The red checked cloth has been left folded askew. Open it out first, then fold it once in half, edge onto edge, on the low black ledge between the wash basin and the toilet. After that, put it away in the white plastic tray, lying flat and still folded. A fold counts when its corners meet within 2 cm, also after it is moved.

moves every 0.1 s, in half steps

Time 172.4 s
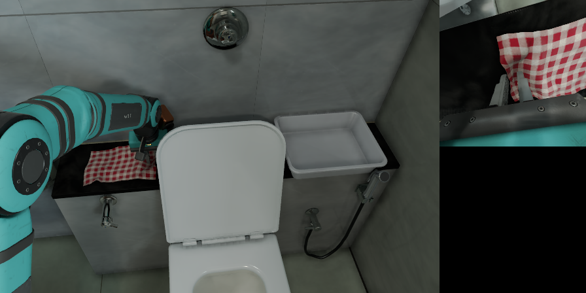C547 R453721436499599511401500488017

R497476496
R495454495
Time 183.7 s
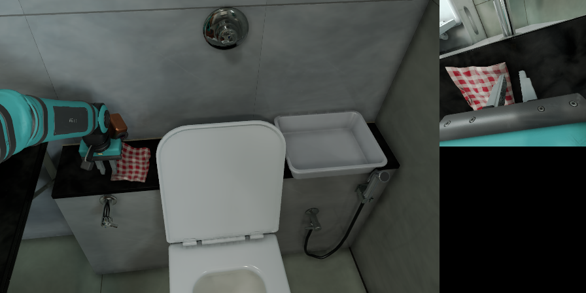C547 R420720424500600505400500492026

hold
hold
hold
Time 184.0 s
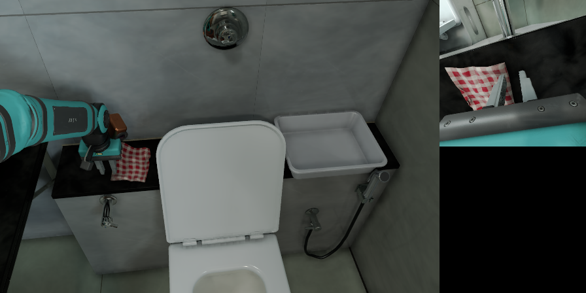C547 R420720424500600505400500492026

R502474500500500500503
R510452502
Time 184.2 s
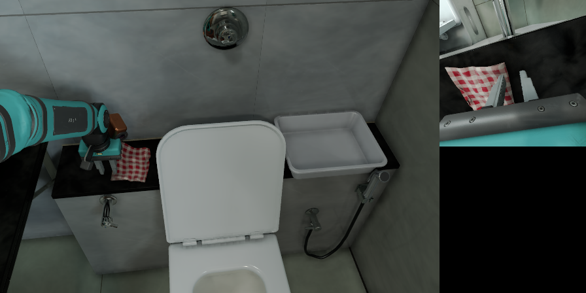C547 R420719424500600505400500492029

R540442512
R574454523500502500500
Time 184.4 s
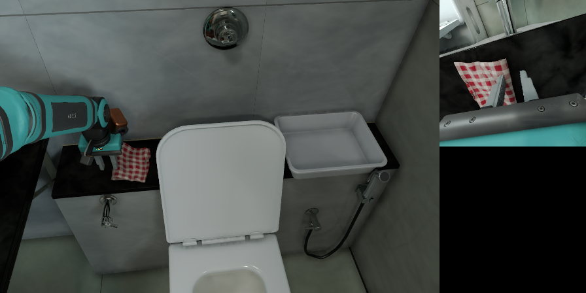C547 R422714425500600505400500492029

R602476533500504500500
R613494535500504500500
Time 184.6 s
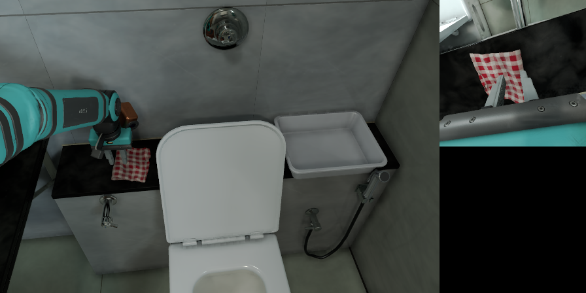C547 R431711428500600505400500493029

R606512532500504500500
R589524527
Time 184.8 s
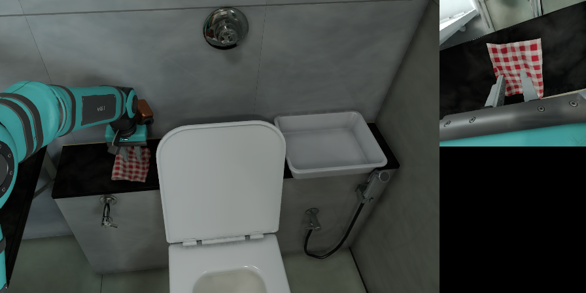C547 R441712431499600505400500495029

R557538516
R526542508
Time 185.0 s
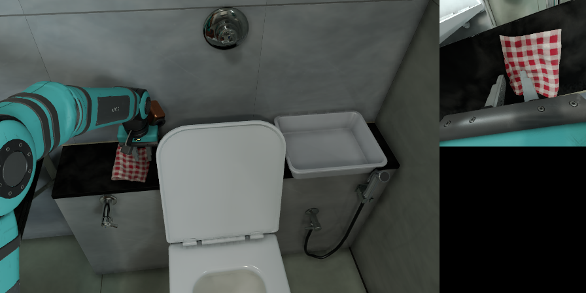C547 R447715433499600505400499495029

R506542501
R500536498
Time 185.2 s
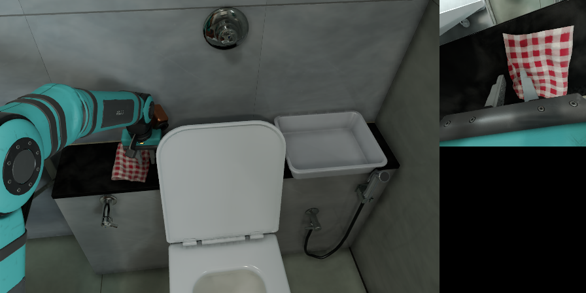C547 R448719434499600505400500495029

R500520498
R500508498
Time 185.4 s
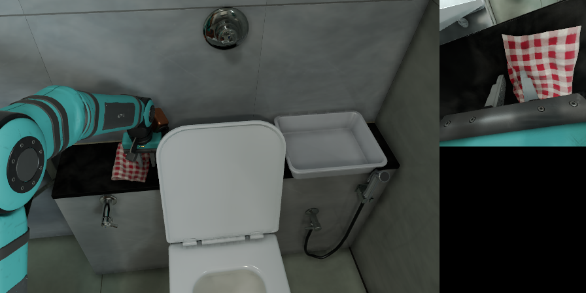C547 R448722433500600505400500495029

hold
hold
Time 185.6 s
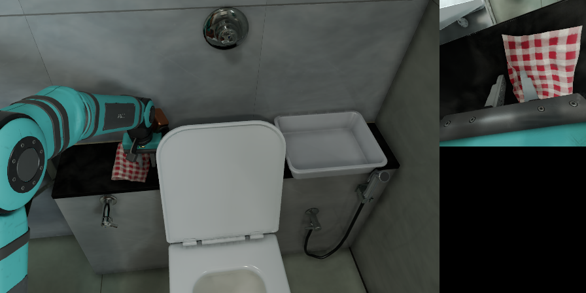C547 R448722433499600505400500495029

R500500498500500500492
hold
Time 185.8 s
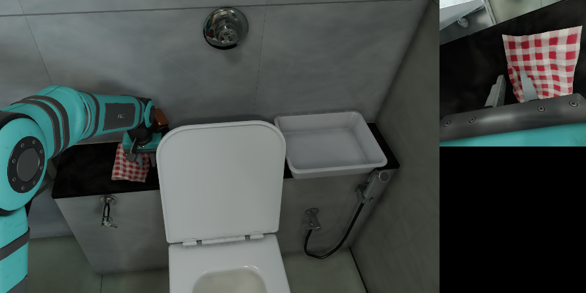C547 R448722433499600505400500495021

hold
R500500500502500498492
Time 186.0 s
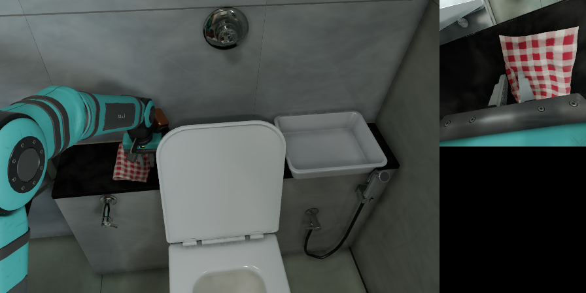C547 R448722433499600505400500495013

hold
R498500498500500500495
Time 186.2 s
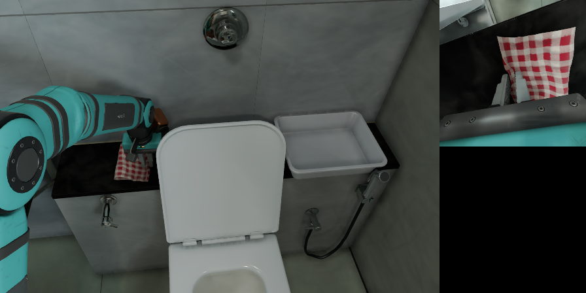C547 R448722434500600505400500495006

R500500498500500500500
R500500498500500500497
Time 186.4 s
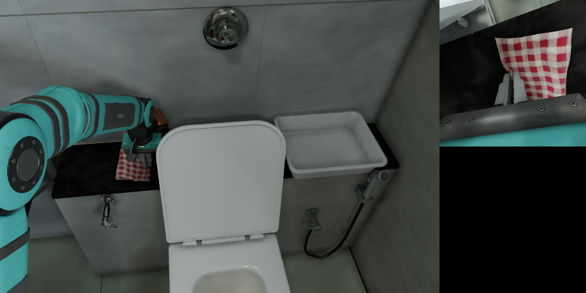C547 R448722434500600505400500495006

hold
hold
R498496498
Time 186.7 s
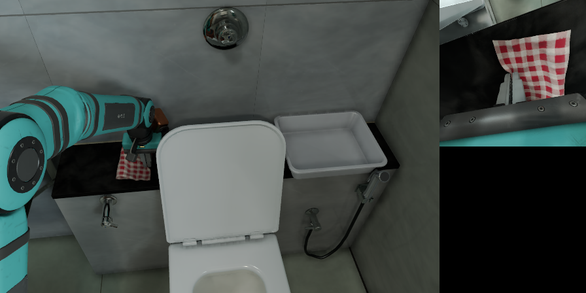C547 R448722434500600505400500495002

R496486499500500500497
R491472497
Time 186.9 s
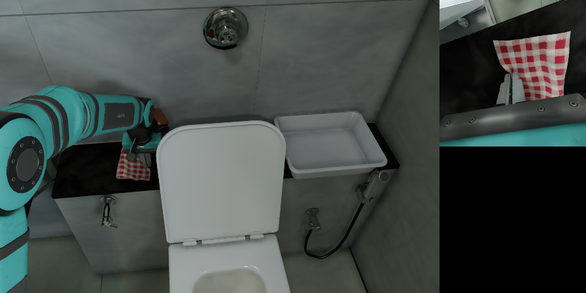C547 R448722434500600505400500495002

R486452498
R481442497
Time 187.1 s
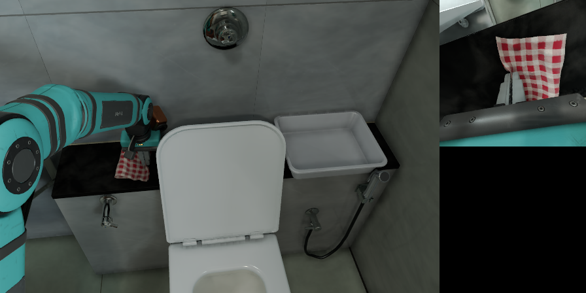C547 R447718433500600505400500495002

R481442497
R485454496
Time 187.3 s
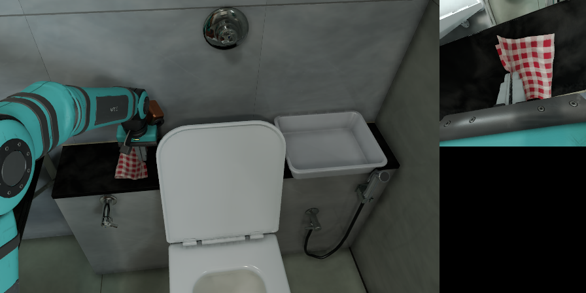C547 R445713433500600505400500495002

R491472497
hold
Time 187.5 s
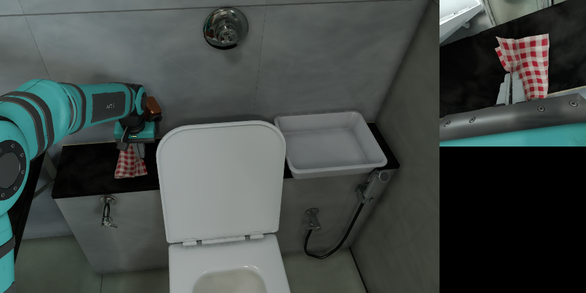C547 R445711433500600505400500495002

hold
hold
hold
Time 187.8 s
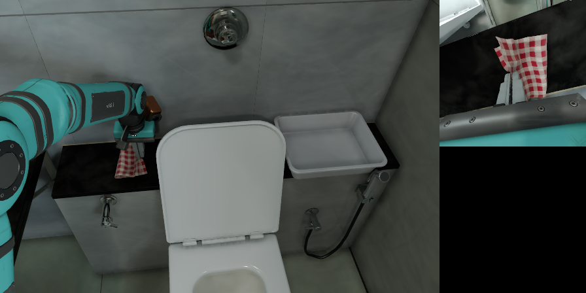C547 R444710433500600505400500495002

R497472496
R495444495
